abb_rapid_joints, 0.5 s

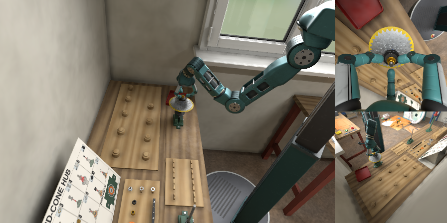R joints -21 21 106 -31 -99 -140, 500 100 198, 0 0 -100, -85 53 0, 35, tips 0 -27 137, 21 12 137, -22 13 137. Torso joints 728. Base. Camera -7 928 914, 44 -61 -66, -75 -65 11
MoveAbsJ [-20.9,21.3,106.4,-31.2,-99.2,-140.3], vmax, fine, tool0;
g_MoveTo 35.1;
Set_thumb [0.0,-27.5,137.0];
Set_index [21.4,12.4,136.8];
Set_middle [-22.0,12.7,136.6];
Set_torso [727.8];
Set_base [0.0,0.0,0.0];

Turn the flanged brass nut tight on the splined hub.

MoveAbsJ [-21.4,21.6,105.0,-33.4,-100.3,-136.5], vmax, fine, tool0;
g_MoveTo 22.0;
Set_thumb [0.0,-20.3,136.7];
Set_index [16.4,9.4,136.8];
Set_middle [-15.9,9.5,136.5];
